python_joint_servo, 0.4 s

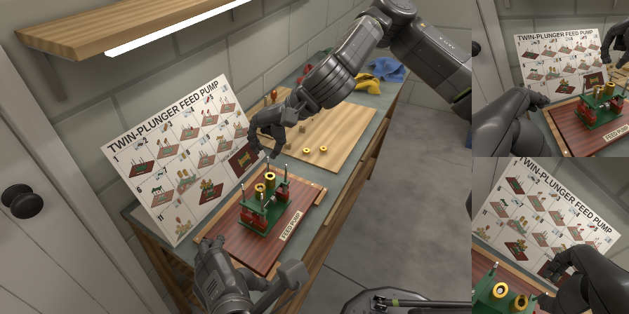R joints 130 33 -106 110 75 -84 97, 528 -120 197, 7 2 -100, 94 -34 6, 24, tips 15 27 124, 24 66 126, 6 66 125, -10 40 66, -21 39 59. L joints 82 60 -66 106 105 -46 20, 519 139 152, -13 -60 -79, -89 43 -18, 96, tips 15 12 123, 21 -106 124, 4 -106 125, -13 -107 122, -28 -104 102. Torso joints 193. Base. Camera 426 362 610, 26 -71 -65, -96 -28 -8
right.servo_j([2.277, 0.571, -1.854, 1.915, 1.312, -1.471, 1.695])
right.gripper.move(0.024)
right.move_thumb(0.015, 0.027, 0.124)
right.move_index(0.024, 0.066, 0.126)
right.move_middle(0.006, 0.066, 0.125)
right.move_ring(-0.010, 0.040, 0.066)
right.move_little(-0.021, 0.039, 0.059)
left.servo_j([1.430, 1.049, -1.152, 1.842, 1.825, -0.795, 0.355])
left.gripper.move(0.096)
left.move_thumb(0.015, 0.012, 0.123)
left.move_index(0.021, -0.106, 0.124)
left.move_middle(0.004, -0.106, 0.125)
left.move_ring(-0.013, -0.107, 0.122)
left.move_little(-0.028, -0.104, 0.102)
torso.move(0.193)
base.move(0.000, 0.000, 0.000)

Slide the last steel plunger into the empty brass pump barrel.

right.servo_j([2.303, 0.868, -1.928, 1.987, 1.244, -1.394, 1.485])
right.move_middle(0.006, 0.067, 0.125)
right.move_ring(-0.010, 0.040, 0.065)
left.servo_j([1.428, 1.050, -1.152, 1.841, 1.826, -0.794, 0.352])
